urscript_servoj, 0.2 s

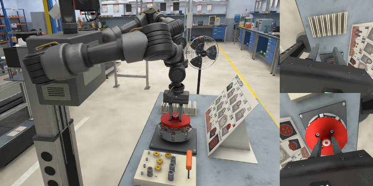R joints 103 -3 -113 86 -67 14 95, 516 -1 130, 0 0 -100, -99 10 0, 32. L joints 119 34 -120 106 -71 19 43, 520 277 222, 0 0 -100, 90 -43 0, 46. Torso joints 816. Base. Camera 493 -869 575, -15 92 -36, 99 15 -2
servoj([1.7947, -0.0471, -1.9743, 1.5029, -1.1725, 0.2473, 1.6571]) # right
rq_move(182) # right
servoj([2.0718, 0.5983, -2.0972, 1.8428, -1.2421, 0.3327, 0.7456]) # left
rq_move(149) # left
set_torso([0.816])
set_base([0.000, 0.000, 0.0000])

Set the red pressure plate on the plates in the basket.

servoj([1.7846, -0.0485, -1.9783, 1.4986, -1.1686, 0.2395, 1.6549]) # right
rq_move(255) # right
servoj([2.0722, 0.5987, -2.0969, 1.8442, -1.2422, 0.3323, 0.7466]) # left
set_base([0.000, 0.000, 0.0002])
